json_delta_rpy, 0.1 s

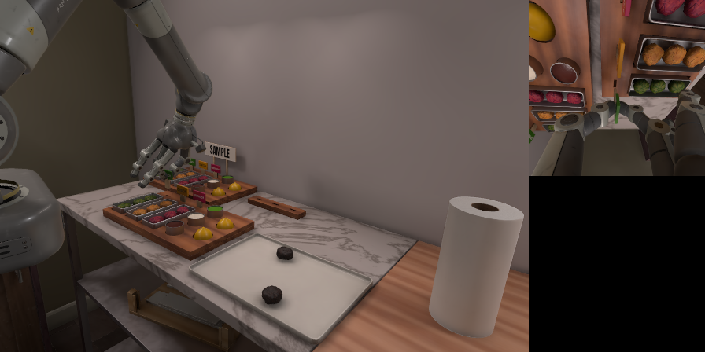R 515 333 98, -17 33 -93, -97 -25 8, 0, tips 0 -12 175, 30 108 171, 0 9 177, -30 95 176. Base. Camera 85 -621 392, 63 73 -28, 76 -65 3

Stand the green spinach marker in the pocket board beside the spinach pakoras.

{"arm": {"position": {"x": 0.0, "y": -0.1, "z": -1.9}, "rotation": {"roll": -0.8, "pitch": 0.0, "yaw": -0.3}}}
